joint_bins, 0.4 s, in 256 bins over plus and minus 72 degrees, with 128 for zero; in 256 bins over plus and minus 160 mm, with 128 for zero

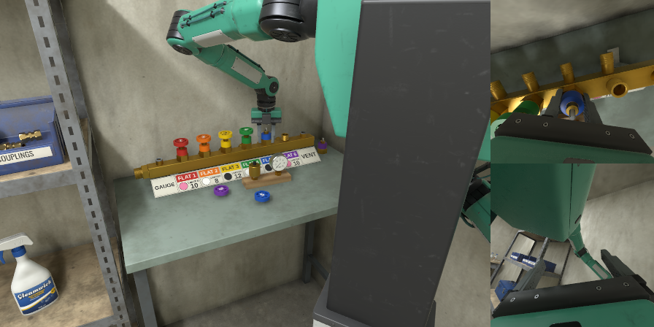R joints -39 1 -19 121 116 -88 50, 158 25 331, -13 79 60, 90 -16 41, 110. L joints 64 69 -98 87 81 -57 -130, 512 518 103, 0 0 -100, 46 -89 0, 38. Torso joints 880. Base. Camera -581 -16 609, 77 45 -45, 49 -87 -2

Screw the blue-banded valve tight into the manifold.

128 128 128 128 128 128 128 255 128 128 128 127 129 128 126 161 128 128 128 128
